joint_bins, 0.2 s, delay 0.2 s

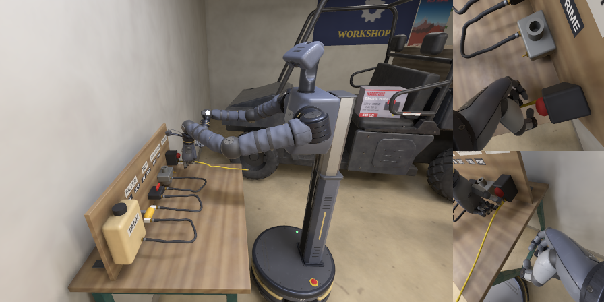R joints 47 44 -38 76 91 -80 21, 559 -228 78, -49 58 -66, 87 27 -41, 10, tips 17 29 107, 17 65 108, 7 44 74, -10 40 66, -21 39 60. L joints 72 0 -69 52 59 -89 155, 659 -44 69, 27 -58 -76, 16 -76 64, 11, tips 18 -28 107, 17 -65 108, 7 -43 74, -10 -40 66, -22 -39 59. Torso joints 741. Base. Camera 375 1025 655, 4 -90 -44, -100 -3 -2

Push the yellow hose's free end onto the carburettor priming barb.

124 130 124 158 125 124 114 29 128 128 128 128 128 128 128 128 128 128 128 128 128 128 128 125 157 131 166 129 123 111 29 128 128 128 128 128 128 128 128 128 128 128 128 128 128 128 128 128 128 128
